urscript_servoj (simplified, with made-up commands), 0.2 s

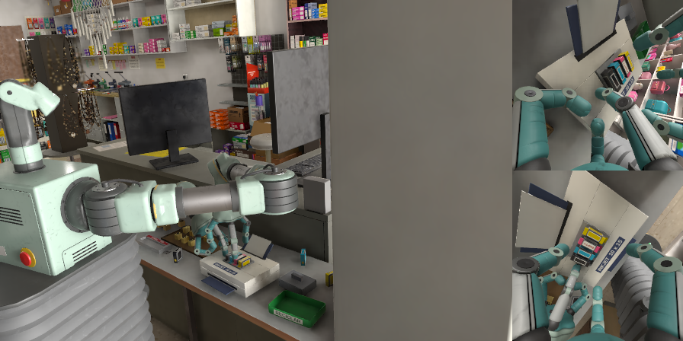R joints 92 63 -95 126 -124 106 49, 388 -295 111, 0 0 -100, -94 33 0, 93, tips 0 -55 147, 47 27 147, -47 27 147. L joints 65 0 -78 75 -105 68 -64, 431 -237 56, -23 -70 -68, -23 -64 74, 12, tips 0 4 149, 16 -9 108, -17 -10 108. Torso joints 254. Base. Camera -584 -924 699, 84 45 -30, 46 -89 -7
right: servoj([1.6019, 1.0953, -1.6510, 2.1919, -2.1708, 1.8420, 0.8532])
right: rq_move(88)
right: set_thumb([0.000, -0.055, 0.147])
right: set_index([0.047, 0.027, 0.147])
right: set_middle([-0.047, 0.027, 0.147])
left: servoj([1.1277, -0.0071, -1.3568, 1.3134, -1.8297, 1.1811, -1.1200])
left: rq_move(233)
left: set_thumb([0.000, 0.004, 0.149])
left: set_index([0.016, -0.009, 0.108])
left: set_middle([-0.017, -0.010, 0.108])
set_torso([0.254])
set_base([0.000, 0.000, 0.0000])

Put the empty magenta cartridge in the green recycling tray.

right: servoj([1.5931, 1.0860, -1.6530, 2.1930, -2.1753, 1.8352, 0.8536])
right: rq_move(87)
right: set_index([0.047, 0.028, 0.147])
right: set_middle([-0.048, 0.027, 0.147])
left: servoj([1.1205, -0.0119, -1.3821, 1.2894, -1.8484, 1.1867, -1.1220])
left: rq_move(208)
left: set_thumb([0.000, -0.024, 0.128])
left: set_middle([-0.016, -0.009, 0.109])
set_base([0.000, 0.000, 0.0003])
